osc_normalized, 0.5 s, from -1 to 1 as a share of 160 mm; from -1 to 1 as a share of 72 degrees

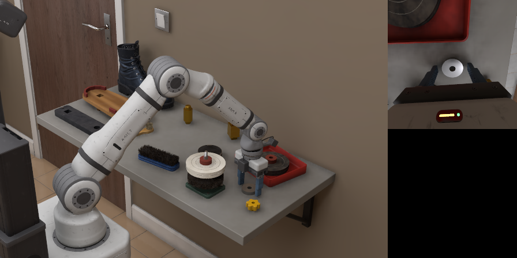R 610 -174 17, 0 0 -100, -13 -99 0, 73. Base. Camera -727 -1241 1169, 62 62 -48, 71 -71 1

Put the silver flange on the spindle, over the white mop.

[0.002, -0.001, -0.015, 0.000, 0.000, 0.000, 0.21, 0.000, 0.000, 0.000]
